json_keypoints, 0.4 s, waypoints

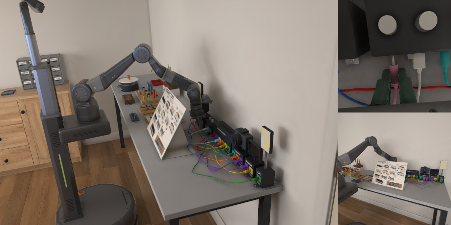R 680 -319 847, 14 -1 -99, -7 -100 0, 11. Base. Camera -24 -1866 1619, 29 88 -37, 94 -34 -7
{"arm": {"points": [663.5, -318.3, 965.6, 681.4, -304.1, 846.8, 679.2, -334.6, 846.8]}, "base": [0.0, 0.0, 0.000]}

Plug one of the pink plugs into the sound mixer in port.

{"arm": {"points": [675.0, -319.5, 965.3, 692.5, -310.5, 846.5, 691.1, -330.4, 846.4]}, "base": [0.0, -0.1, 0.000]}
